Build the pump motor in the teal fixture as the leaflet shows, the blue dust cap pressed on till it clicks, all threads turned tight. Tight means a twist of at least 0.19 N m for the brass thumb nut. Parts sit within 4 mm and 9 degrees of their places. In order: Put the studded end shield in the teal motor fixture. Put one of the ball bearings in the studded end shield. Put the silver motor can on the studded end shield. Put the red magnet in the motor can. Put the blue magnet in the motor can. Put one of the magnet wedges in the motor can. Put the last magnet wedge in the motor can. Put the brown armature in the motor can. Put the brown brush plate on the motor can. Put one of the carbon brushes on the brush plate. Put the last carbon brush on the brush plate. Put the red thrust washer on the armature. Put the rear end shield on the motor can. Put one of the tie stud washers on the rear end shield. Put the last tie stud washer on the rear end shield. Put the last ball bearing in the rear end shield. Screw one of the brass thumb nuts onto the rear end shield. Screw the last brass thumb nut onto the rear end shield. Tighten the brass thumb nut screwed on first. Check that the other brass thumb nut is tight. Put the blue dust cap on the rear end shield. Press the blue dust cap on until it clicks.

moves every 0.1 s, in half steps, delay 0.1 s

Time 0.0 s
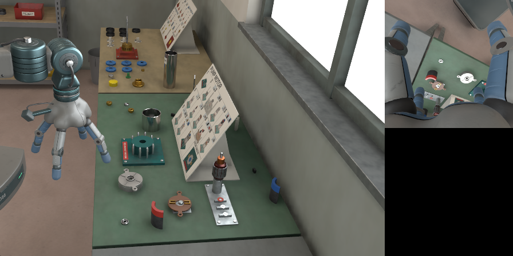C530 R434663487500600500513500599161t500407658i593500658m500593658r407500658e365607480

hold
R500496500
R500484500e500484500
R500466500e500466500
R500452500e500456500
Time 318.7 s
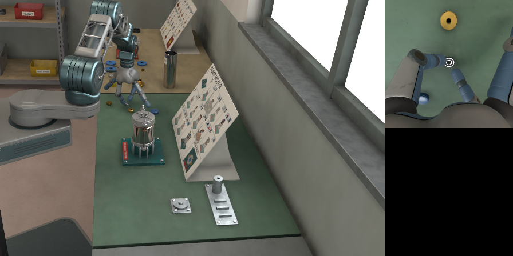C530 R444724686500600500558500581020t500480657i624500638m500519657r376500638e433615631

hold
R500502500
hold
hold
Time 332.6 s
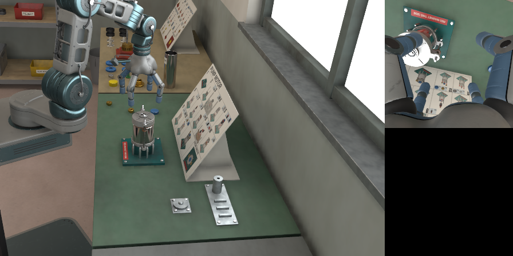C530 R465682616500600500533500594122t500431657i571500658m500572658r430500658e426585565

R476530589500466500500t500512500i489500500m500489500r512500500
R476532586503466500500t500512500i489500500m500489500r512500500
R477534585503464500500t500512500i489500500m500488500r512500500
R477532585500464500500t500512500i488500500m500488500r512500500e513526570
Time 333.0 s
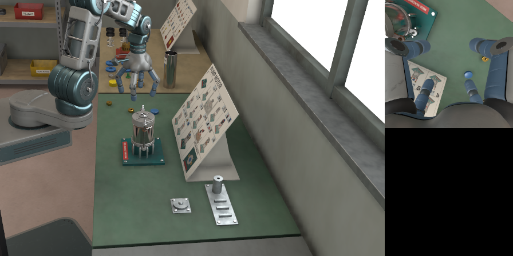C530 R460688635500600499507501600094t500446657i558500658m500559658r444500658e431588580

R477532585500466500500t500512500i488500500m500488500r512500500
R476530584503466500500t500512500i487500500m500488500r512500500
R477528585503466500500t500512500i487500500m500487500r513500500
R480534582501468498500t500510500i487500500m500487500r513500500
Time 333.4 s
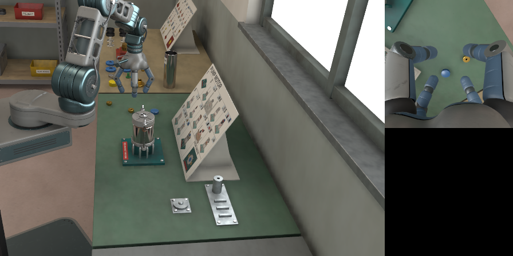C530 R455695653500600499481501598065t500461657i544500658m500546658r458500658e433593595

R481546574500470500500t500505500i488500500m500487500r507500500
R486556555500478500500t500503500i494500500m500494500r506500500
R492562529503488500500i495500500m500494500
R498548509503496500500t500506498i492500497m500492497r510500497
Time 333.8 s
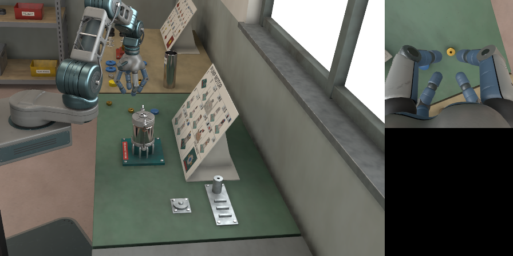C530 R451704669500600499460501592042t500470657i531500658m500532658r469500658e434600611

R500522500t500501500i498500499m500498499r502500499
R500504500
Rm500502501r497500501
Ri502500501
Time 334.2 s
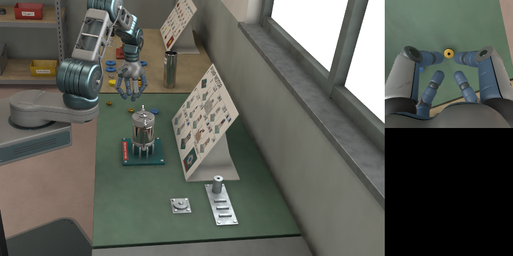C530 R451711670500600500459500591036t500473657i527500657m500528657r473500656e435603614

Rt500499500
R500504500
R500528500
R502554501
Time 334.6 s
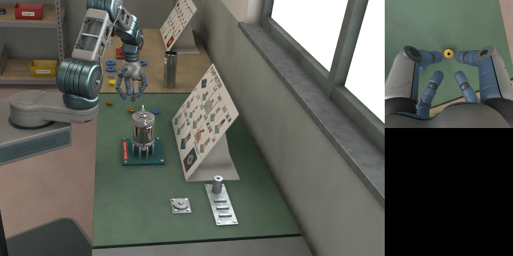C530 R451711670500600500459500591038t500472657i529500657m500529657r472500657e435603614

R502564501e508536525
R502560501e508538522
R498546499
R500530500
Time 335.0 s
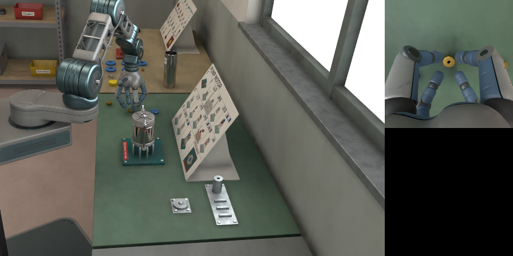C530 R451723670500600500459500591039t500471657i529500658m500529657r472500657e437609619

R500514500
hold
hold
hold
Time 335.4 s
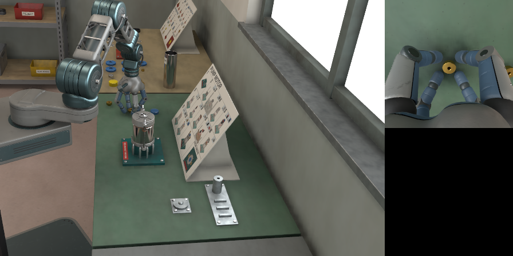C530 R451727670500600500459500591039t500471657i529500658m500529657r472500657e437611621

Rt500505500i495500500m500495500r504500500
hold
Ri495500500m500495500r504500500
Rt500505500i495500500m500495500r504500500
Rt500505500i495500500m500495500r504500500
